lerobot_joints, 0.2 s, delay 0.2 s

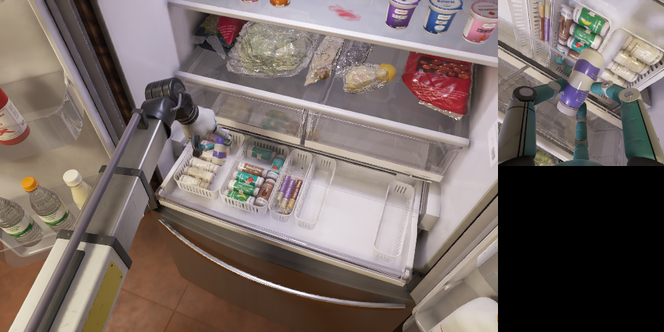R joints 33 117 117 -20 -72 -69, 633 -476 221, 8 -44 -90, 79 58 -22, 39, tips 0 -33 147, 21 14 145, -20 13 145. Torso joints 751. Camera -56 -300 1001, 57 -22 -79, -40 -92 -3
{"j1.pos": 33.1, "j2.pos": 116.5, "j3.pos": 116.5, "j4.pos": -20.1, "j5.pos": -72.3, "j6.pos": -68.7, "grip.pos": 27, "thumb_x.pos": 0.0, "thumb_y.pos": -33.1, "thumb_z.pos": 146.6, "index_x.pos": 20.9, "index_y.pos": 13.9, "index_z.pos": 145.4, "middle_x.pos": -20.3, "middle_y.pos": 12.6, "middle_z.pos": 145.2, "t1.pos": 751.4}

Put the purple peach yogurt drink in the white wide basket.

{"j1.pos": 30.1, "j2.pos": 117.6, "j3.pos": 117.6, "j4.pos": -22.8, "j5.pos": -73.3, "j6.pos": -63.3, "grip.pos": 17, "thumb_x.pos": 0.0, "thumb_y.pos": -20.8, "thumb_z.pos": 143.1, "index_x.pos": 19.2, "index_y.pos": 3.7, "index_z.pos": 142.6, "middle_x.pos": -21.5, "middle_y.pos": 5.5, "middle_z.pos": 144.3, "t1.pos": 751.4}
